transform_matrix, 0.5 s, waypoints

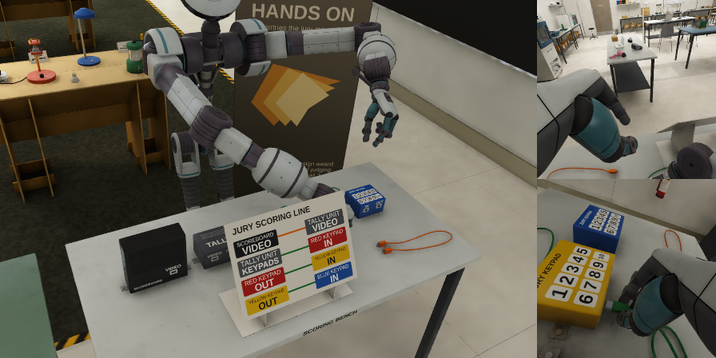R 723 224 48, -23 2 -97, 18 98 -3, 7, tips 21 43 153, 30 73 155, 5 69 154. L 764 281 452, 18 -44 -88, -98 -13 -13, 11, tips 21 -36 153, 23 -80 155, 9 -54 93. Base. Camera 1816 -719 1268, -70 41 -58, 46 88 6
right matrix: -0.956 0.183 -0.228 0.723 0.184 0.983 0.017 0.224 0.228 -0.026 -0.973 0.048; gripper: 0.007; thumb: 0.021 0.043 0.153; index: 0.030 0.073 0.155; middle: 0.005 0.069 0.154
left matrix: 0.054 -0.982 0.179 0.764 -0.887 -0.130 -0.443 0.281 0.458 -0.134 -0.879 0.452; gripper: 0.011; thumb: 0.021 -0.036 0.153; index: 0.023 -0.080 0.155; middle: 0.009 -0.054 0.093
base: 0.000 0.000 0.000

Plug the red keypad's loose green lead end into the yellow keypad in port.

right matrix: -0.956 0.181 -0.230 0.713 0.182 0.983 0.018 0.223 0.230 -0.024 -0.973 0.048; gripper: 0.000; thumb: 0.024 0.068 0.144; index: 0.030 0.056 0.149; middle: 0.006 0.062 0.151
left matrix: 0.055 -0.982 0.178 0.764 -0.888 -0.130 -0.442 0.281 0.457 -0.134 -0.879 0.452; middle: 0.009 -0.054 0.092
